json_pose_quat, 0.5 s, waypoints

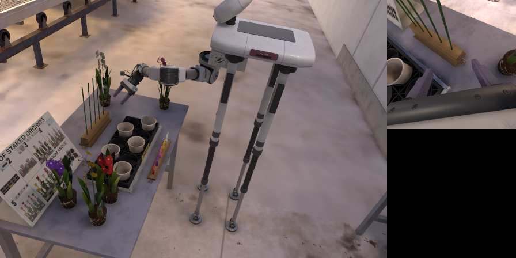R 724 173 135, 47 54 -69, 75 -66 0, 81. Base. Camera 118 1569 1107, 8 -79 -61, -97 -19 13
{"arm": {"position": [0.724, 0.173, 0.135], "rotation": [0.163, -0.839, -0.377, -0.356], "gripper": 0.081}, "base": [0.000, 0.000, 0.000]}

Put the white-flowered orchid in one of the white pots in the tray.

{"arm": {"position": [0.772, 0.081, 0.140], "rotation": [0.054, -0.902, -0.115, -0.413]}}
